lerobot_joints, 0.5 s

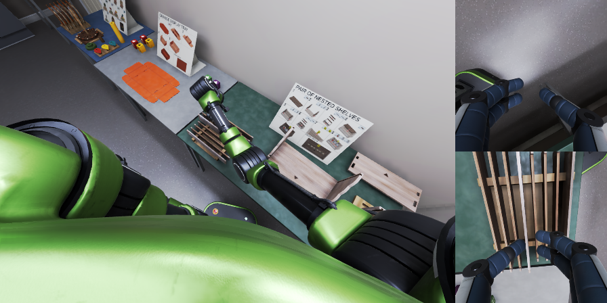R joints -44 42 64 -35 -92 -115, 581 184 200, -5 2 -100, -89 45 5, 14, tips 0 -16 145, 12 14 146, -12 15 146. L joints 78 -18 135 29 -80 131, 200 532 162, 1 18 -98, 89 45 10, 22, tips 0 20 145, 12 -19 147, -12 -19 147. Torso joints 678. Base. Camera 92 15 861, 41 9 -91, 21 -98 0
{"right_j1.pos": -43.9, "right_j2.pos": 42.4, "right_j3.pos": 63.8, "right_j4.pos": -34.7, "right_j5.pos": -91.9, "right_j6.pos": -114.7, "right_grip.pos": 11, "right_thumb_x.pos": 0.0, "right_thumb_y.pos": -16.1, "right_thumb_z.pos": 145.2, "right_index_x.pos": 11.5, "right_index_y.pos": 14.5, "right_index_z.pos": 146.2, "right_middle_x.pos": -11.5, "right_middle_y.pos": 14.7, "right_middle_z.pos": 146.3, "left_j1.pos": 77.5, "left_j2.pos": -17.8, "left_j3.pos": 135.2, "left_j4.pos": 28.7, "left_j5.pos": -80.1, "left_j6.pos": 131.5, "left_grip.pos": 17, "left_thumb_x.pos": 0.0, "left_thumb_y.pos": 19.9, "left_thumb_z.pos": 145.2, "left_index_x.pos": 11.5, "left_index_y.pos": -18.9, "left_index_z.pos": 146.5, "left_middle_x.pos": -11.5, "left_middle_y.pos": -19.0, "left_middle_z.pos": 146.6, "t1.pos": 677.6, "forward.pos": 0.0, "left.pos": 0.0, "turn_left.pos": 0.0}

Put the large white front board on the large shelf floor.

{"right_j1.pos": -42.9, "right_j2.pos": 40.0, "right_j3.pos": 53.6, "right_j4.pos": -35.0, "right_j5.pos": -81.2, "right_j6.pos": -107.4, "right_grip.pos": 11, "right_thumb_x.pos": 0.0, "right_thumb_y.pos": -16.4, "right_thumb_z.pos": 145.3, "right_index_x.pos": 11.5, "right_index_y.pos": 14.6, "right_index_z.pos": 146.4, "right_middle_x.pos": -11.5, "right_middle_y.pos": 14.5, "right_middle_z.pos": 146.5, "left_j1.pos": 77.5, "left_j2.pos": -17.8, "left_j3.pos": 135.2, "left_j4.pos": 28.7, "left_j5.pos": -80.1, "left_j6.pos": 131.4, "left_grip.pos": 17, "left_thumb_x.pos": 0.0, "left_thumb_y.pos": 19.5, "left_thumb_z.pos": 145.4, "left_index_x.pos": 11.5, "left_index_y.pos": -18.5, "left_index_z.pos": 146.4, "left_middle_x.pos": -11.5, "left_middle_y.pos": -18.5, "left_middle_z.pos": 146.5, "t1.pos": 677.7, "forward.pos": 0.0, "left.pos": 0.0, "turn_left.pos": 0.0}
